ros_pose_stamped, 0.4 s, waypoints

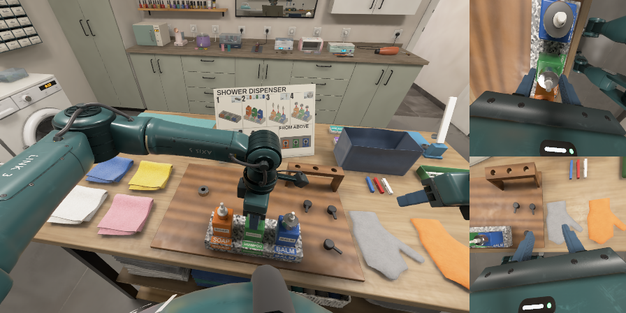R 404 -330 241, 43 6 -90, 16 -99 2, 55. L 386 -1 138, -1 0 -100, -100 10 1, 46. Base. Camera 112 12 573, 74 11 -66, 14 -99 0
right_pose: {position: {x: 0.4039, y: -0.3299, z: 0.2407}, orientation: {x: -0.972, y: -0.082, z: -0.222, w: 0.010}}
right_gripper: {position: 0.0553}
left_pose: {position: {x: 0.3857, y: -0.0009, z: 0.1383}, orientation: {x: 0.672, y: -0.741, z: -0.001, w: 0.004}}
left_gripper: {position: 0.0464}
base: {forward: 0.0000, left: 0.0000, turn_left: 0.000}

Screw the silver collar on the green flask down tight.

right_pose: {position: {x: 0.4040, y: -0.3299, z: 0.2411}, orientation: {x: -0.971, y: -0.082, z: -0.223, w: 0.010}}
left_pose: {position: {x: 0.3856, y: -0.0015, z: 0.1384}, orientation: {x: 0.943, y: -0.333, z: 0.000, w: 0.005}}
